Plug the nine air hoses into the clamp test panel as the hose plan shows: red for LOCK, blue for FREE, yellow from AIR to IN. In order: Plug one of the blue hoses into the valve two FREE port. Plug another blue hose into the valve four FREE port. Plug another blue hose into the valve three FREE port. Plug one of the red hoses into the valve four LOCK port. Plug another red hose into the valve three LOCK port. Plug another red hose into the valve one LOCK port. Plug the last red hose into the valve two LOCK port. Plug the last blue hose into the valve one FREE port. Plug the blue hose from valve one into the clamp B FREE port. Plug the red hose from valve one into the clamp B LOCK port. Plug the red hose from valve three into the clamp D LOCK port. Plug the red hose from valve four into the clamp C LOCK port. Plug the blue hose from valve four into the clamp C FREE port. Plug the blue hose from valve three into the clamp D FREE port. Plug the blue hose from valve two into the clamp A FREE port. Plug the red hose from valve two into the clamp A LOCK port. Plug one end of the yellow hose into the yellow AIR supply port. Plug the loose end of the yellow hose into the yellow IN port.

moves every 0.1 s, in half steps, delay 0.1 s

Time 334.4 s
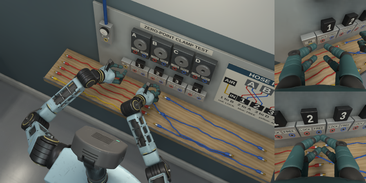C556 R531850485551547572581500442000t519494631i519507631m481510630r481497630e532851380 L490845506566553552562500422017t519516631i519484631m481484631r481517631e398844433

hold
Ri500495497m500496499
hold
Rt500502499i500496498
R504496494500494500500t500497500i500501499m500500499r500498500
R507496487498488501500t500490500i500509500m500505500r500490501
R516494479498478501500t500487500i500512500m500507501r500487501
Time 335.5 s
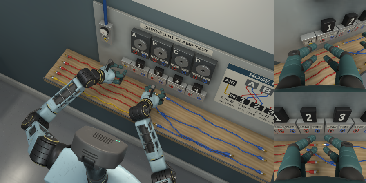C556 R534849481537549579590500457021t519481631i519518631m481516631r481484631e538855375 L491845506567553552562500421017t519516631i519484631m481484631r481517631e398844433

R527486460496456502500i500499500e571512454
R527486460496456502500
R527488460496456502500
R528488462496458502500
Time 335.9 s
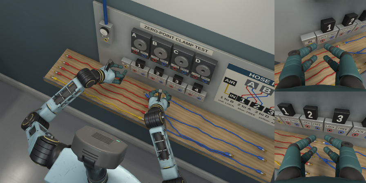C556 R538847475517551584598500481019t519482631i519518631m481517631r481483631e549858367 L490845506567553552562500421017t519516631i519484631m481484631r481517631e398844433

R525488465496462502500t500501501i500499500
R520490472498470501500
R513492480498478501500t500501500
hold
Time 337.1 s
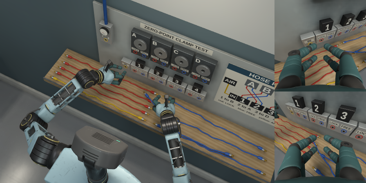C556 R539850470495551586600500506017t519483631i519517631m481517631r481483631e559859358 L489844504567553552561499421017t519516631i519484631m481484631r481517631e397843432

R450596507513492500500e475526463
R458580505512494501500e478520473 L499498494
R469560504509494500500e481514480
R482534500
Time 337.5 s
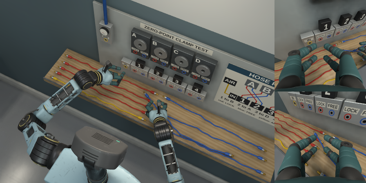C556 R531865471491545589599500510017t519483631i519517631m481517631r481483631e554863352 L488843502567554552561500421017t519516631i519484631m481484631r481517631e395843431

R492516497503498501500
hold
hold
hold
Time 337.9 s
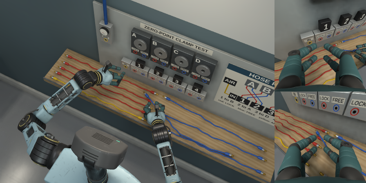C556 R530868471490544589599500511017t519483631i519517631m481517631r481483631e553864350 L488843502567554552561499421017t519516631i519484631m481484631r481517631e395843431

R497502521500492500500
R494508546500484500500
R490516574500472500500
R488522593500466500500
R489524595500464500500
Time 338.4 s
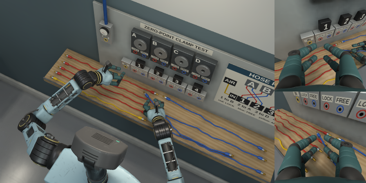C556 R528869478483544588598500519017t519483631i519517631m481517631r481483631e555861356 L488843502567554552561500421017t519516631i519484631m481484631r481517631e395843431

R493524584500470500500
R497524553500480500500
R502526526
R501524506
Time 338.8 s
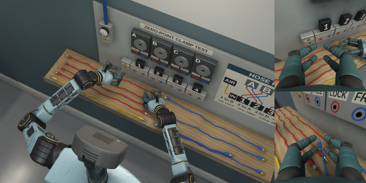C556 R526874492468544584594500535017t519483631i519517631m481517631r481483631e558852370 L488843502567554552561499421017t519516631i519484631m481484631r481517631e395843431

R499520498
hold
R501506497
hold
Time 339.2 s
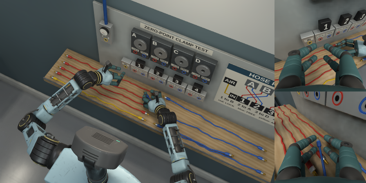C556 R526877493467544583593500537017t519483631i519517631m481517631r481484631e558851371 L488843502567554552561500421017t519516631i519484631m481484631r481517631e395843431

Rt500504500i500495500m500494500r500505500
R501500497
Rt500504500i500495500r500506500
Rt500504500i500495500m500494499r500500499
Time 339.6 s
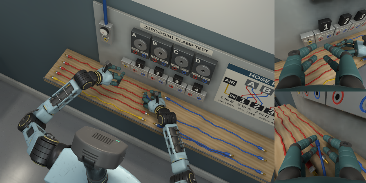C556 R526878493467544583593500537012t519486631i519514631m481513631r481485632e558851371 L488843502567554552561499421017t519516631i519484631m481484631r481517631e395843431

Rt500504500i500495500m500494500
Rt500504500i500495500
Rt500504500i500495500m500495500
Rt500504500i500495500m500495500
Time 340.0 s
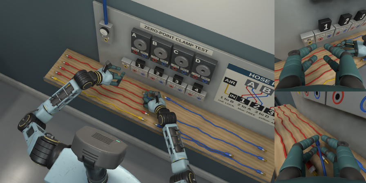C556 R526878493467544583593500537002t519491631i519508631m481507631r481485631e558851372 L488843502567554552561499421017t519516631i519484631m481484631r481517631e395843431

Rt500505500i500495500m500495500
Rt500505500i500494500m500495500r500500501
Rt500506499m500499499r500500501
Rt500504499i500496498m500497499r500502500
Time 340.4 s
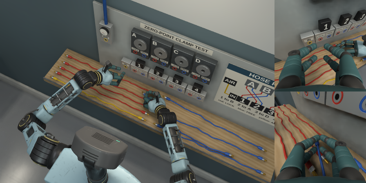C556 R526878493467544583593500537000t519493632i519506632m481504632r481483631e558851371 L488843502567554552561499421017t519516631i519484631m481484631r481517631e395843431

Rt500511495i500483491m500484492r500515494
Rt500522487i500467478m500468479r500531483
Rt500531477i500456461m500457462r500543468
Rt500532475i500455456m500456457r500545464
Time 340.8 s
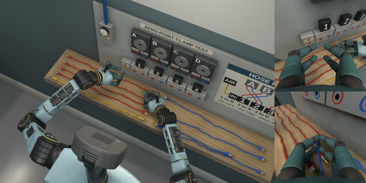C556 R526878493467544583593500537000t519495632i519505632m481503632r481485631e558851371 L488843502567554552561499421017t519516631i519484631m481484631r481517631e395843431

R498498496t500531476
R498494496r500545464
R496484491t500530477
R494468483501504502500
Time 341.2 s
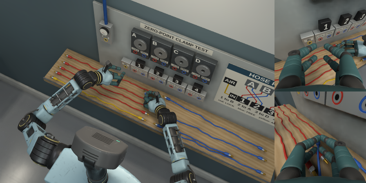C556 R526878493467544583593500537000t519497630i519505632m481503631r481485631e558851371 L488843502567554552561499421017t519516631i519484631m481484631r481517631e395843431

R490450471501510502500
R488432459500518500500e496524469
R490426453500528500500e481530467
R494430456500536500500e464532473
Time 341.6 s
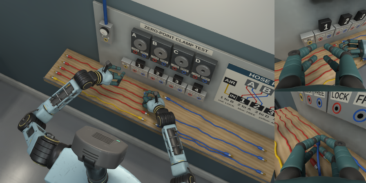C556 R525871490470544584594501533000t519497630i519505632m481502631r481485631e558854368 L488843502567554551561499421017t519516631i519484631m481484631r481517631e395843431

R499444467500544500500e447532484
R503456479500548500500
R505466487499550498500
R506468490500550500500
